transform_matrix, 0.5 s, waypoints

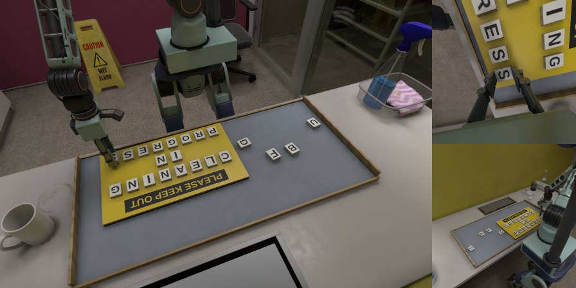R 315 -370 805, 0 0 -100, 100 1 0, 41. Base. Camera 904 -190 1400, -64 20 -74, 33 94 -4
matrix: -0.009 1.000 -0.005 0.315 1.000 0.009 -0.001 -0.370 -0.001 -0.005 -1.000 0.805; gripper: 0.041
base: 0.000 0.000 0.000

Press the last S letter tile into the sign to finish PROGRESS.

matrix: -0.009 1.000 -0.004 0.315 1.000 0.009 -0.002 -0.370 -0.002 -0.004 -1.000 0.781; gripper: 0.030
